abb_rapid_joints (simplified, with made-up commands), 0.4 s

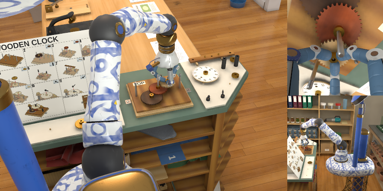R joints 16 43 -34 83 25 62 -51, 482 -325 961, -1 0 -100, 100 -5 -1, 11, tips 0 -15 132, 10 5 133, -12 6 132. Torso joints 549. Base. Camera -490 33 1788, 73 -20 -65, -30 -95 -5
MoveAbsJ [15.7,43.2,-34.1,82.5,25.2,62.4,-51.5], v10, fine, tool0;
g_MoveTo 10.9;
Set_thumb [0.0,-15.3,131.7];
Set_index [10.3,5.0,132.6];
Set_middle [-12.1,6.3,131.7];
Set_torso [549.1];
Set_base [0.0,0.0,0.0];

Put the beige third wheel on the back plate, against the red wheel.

MoveAbsJ [15.2,40.8,-34.7,81.6,23.7,65.3,-50.9], v80, fine, tool0;
g_MoveTo 14.1;
Set_thumb [0.0,-17.4,132.1];
Set_index [11.4,5.6,132.7];
Set_middle [-13.1,6.8,131.8];
Set_base [-0.2,0.0,0.0];
